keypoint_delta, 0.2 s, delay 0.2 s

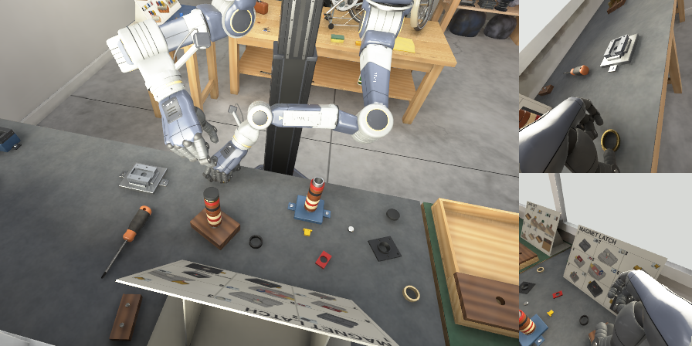R -67 420 413, 51 86 5, 9 0 -100, 26, tips 16 19 107, 16 75 108, 6 43 74, -10 41 66, -21 39 59. L -80 691 573, 0 100 0, 84 0 55, 25, tips 16 -19 106, 16 -75 108, 6 -44 74, -10 -40 66, -21 -39 60. Base. Camera 703, 4 76 65, 100 -5 0

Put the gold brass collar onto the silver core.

R500500500499500505500500496t500500500i500500500m500500500r500500500l500500500 L500512500495500497506500504t500496500i501507500m500500500r500500499l500500500 B500500500
